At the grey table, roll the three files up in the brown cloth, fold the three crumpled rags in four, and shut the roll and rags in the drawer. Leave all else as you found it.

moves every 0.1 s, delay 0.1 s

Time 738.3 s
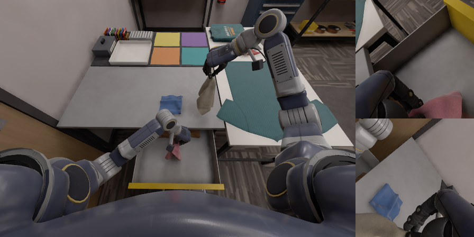C560 R535595360500597526400500501000t514538625i525549625m509552626r490543556l478542551e595587298 L499665307473596500404473500000t517466625i526453625m505453625r489458556l478458551e427627268 E500560

hold
L504501499
L525508499500500502500e507492529
L547515499500500504500e521486547
L555526500500500503500r500499500e534486542
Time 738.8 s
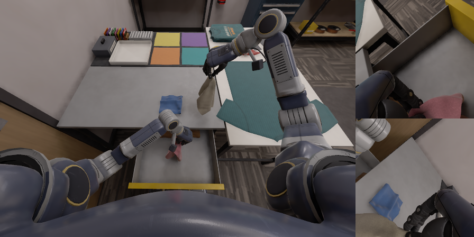C560 R535595361500597526400500501000t514538625i525549625m509552626r490543556l478542551e595587298 L504666307471596500404471500000t517466625i526453625m505453625r489458556l478458551e429626274 E500560

L552540499500500502500
L542547499
L530545498
L519538499
L510529499501500497500
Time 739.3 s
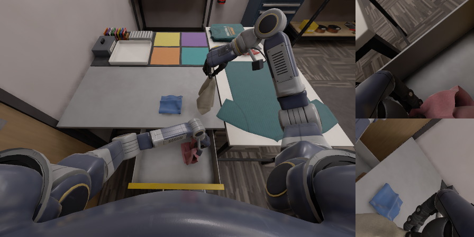C560 R535595360500597526400500501000t514538625i525549625m509552626r490543556l478542551e594587298 L529687306467594499406467501000t517466625i526453625m505453625r490457556l478458551e448620288 E500560

L505519500
L502512500501500497500
L501507499
L499503499
L499500499500500499500
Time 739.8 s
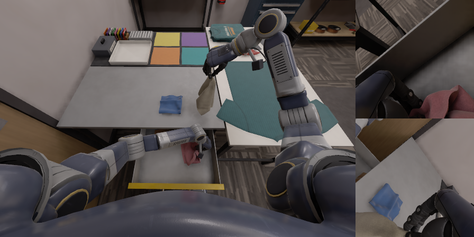C560 R535595360500597526400500501000t514538625i525549625m509552626r490543556l478542551e595587298 L533697307470595500405470500000t517466625i526453625m505453625r490457556l478458551e452620287 E500560

hold
hold
hold
hold
hold
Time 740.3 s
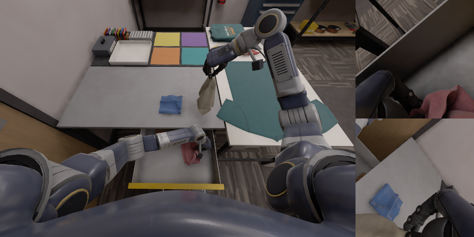C560 R535595360500597526400500501000t514538625i525549625m509552626r490543556l478542551e595587298 L533698307471596500404471500000t517466625i526453625m505453625r490457556l478458551e452621286 E500560

hold
hold
hold
L501499499500500497500t501472489
L502499500500500495500t500481493i496503498m500502497r500501502l500501501
L502500500500500495500t499496498i499490501m501490500r500502506l501501503
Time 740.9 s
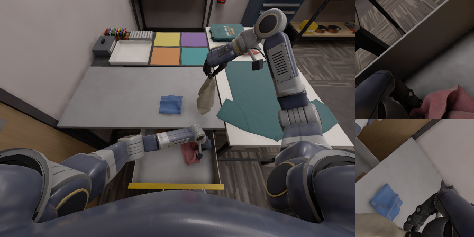C560 R535595360500597526400500501000t514538625i525549625m509552626r490543556l478542551e595587298 L533697306472596500404472501000t517466625i526453625m505453625r490457556l478458551e451621286 E500560

L502500499500500494500t499506500i499484502m501483501l501502507
L502500499500500494500t499510500i499484500m500484501l501501505
L502499499500500494500r500500502
L502499499500500494500t500504500i499496499m500497500r500500502l500500502
L502499499500500494500t500501500i500499500r500500502
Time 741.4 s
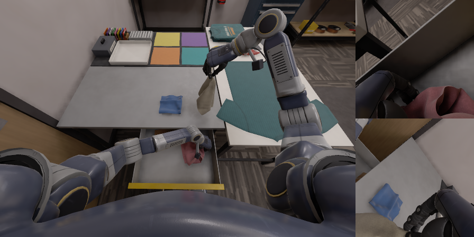C560 R535595360500597526400500501000t514538625i525549625m509552626r490543556l478542551e595587298 L535698307483599500401483501022t515472624i524435625m506434625r490459562l479460557e448623283 E500560

L502500500501500494500r500500502l500500502
L502500500501500495500
L502500499500500495500r500501501
L502499499500500494500r500501501
Lt500498500i500502500m500502500
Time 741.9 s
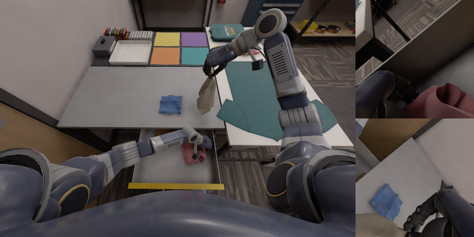C560 R535595360500597526400500501000t514538625i525549625m509552626r490543556l478542551e595587298 L537698307493600500400493501024t515473624i524434625m506434625r490459565l478460559e446624280 E500560

Lt500493499i499504499m500504499r500500498l501500498
Lt501492499i499504499r500500497
Lt500495499r500500497l501500497
Lt500499500i500501500r500500497
Lt500502500r500500497l500500498
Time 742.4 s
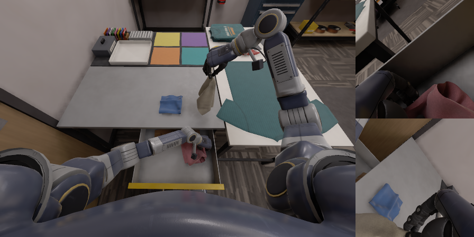C560 R535595360500597526400500501000t514538625i525549625m509552626r490543556l478542551e595587298 L538698307496600500400496501013t516466623i523438625m506438624r490460563l479460557e445625279 E500560

Lt500503501r500499498
Lm500500501r500499500
Lt500502501i501499501r500500501l500500501
Lr500500502l500500502
Li501500500r500500502
Lt500499500i500501500m500501500r500500502
L500499499500500499500t499500500m500500499l501500501
L500499499500500498500t500503500i500497500m500497500r500500502
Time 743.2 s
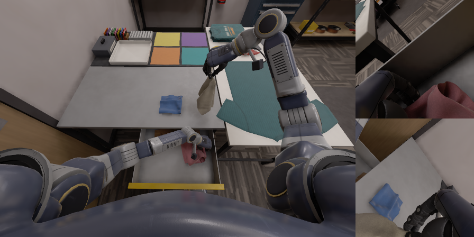C560 R535595360500597526400500501000t514538625i525549625m509552626r490543556l478542551e595587298 L538698307496600500400496501016t515469624i524438625m506438625r490459563l478460557e445625279 E500560

L500498499500500497500t500507500i500493500m500493500r500500502l500500502
L501496499500500496500t500507500i500493500m500493500r500500502
L501495499500500495500m500495500
L501496500500500495500
L501496499500500495500
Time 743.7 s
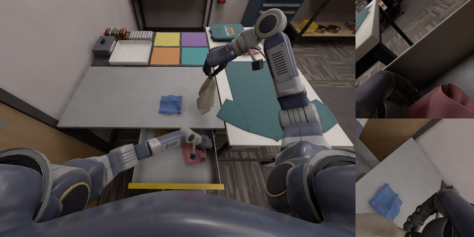C560 R535595360500597526400500501000t514538625i525549625m509552626r490543556l478542551e595587298 L539697306503600500400503501030t515476624i524431625m506431625r490459566l478460559e444626277 E500560

L502495499500500495500
L502494499500500495500
L502493499500500496500m500497501
L502491499500500497500m500496501e497499502
L502489499
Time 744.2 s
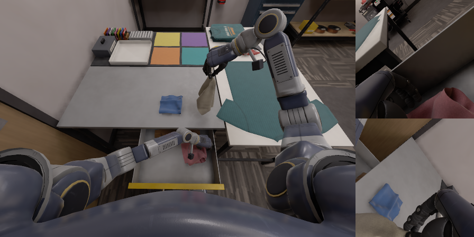C560 R535595360500597526400500501000t514538625i525549625m509552626r490543556l478542551e595587298 L540694306512599500401512500030t515476624i524430625m506432625r490459566l478460559e442627274 E500560

L502488499m500495501
L502487499
L502487499m500494501
L503487499m500494500
L502485499m500493500
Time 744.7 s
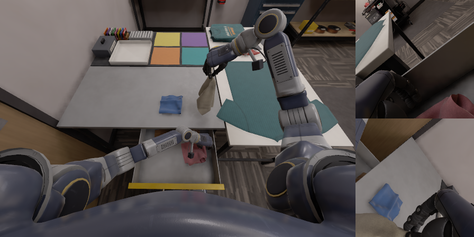C560 R535595360500597526400500501000t514538625i525549625m509552626r490543556l478542551e595587298 L540689307513599500401513500030t515476624i524430625m506432626r490459566l478460559e441627274 E500560

L501482499
L497479500
L493474502500501502500
L491471503500500503500m500503500
L491470503500500503500m500504500
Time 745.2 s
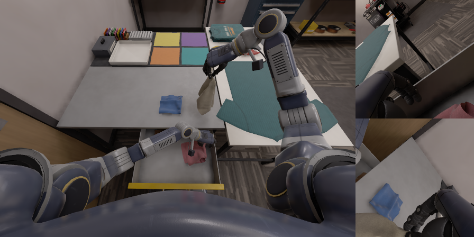C560 R535595360500597526400500501000t514538625i525549625m509552626r490543556l478542551e594587298 L539678307512599500401512501034t515476624i524430625m506426626r490459566l478460559e438627275 E500560

L491471504500500503500
L490472506500500503500m500502500
L488476511500500502500
L485482520500500502500
L482486526e494489520
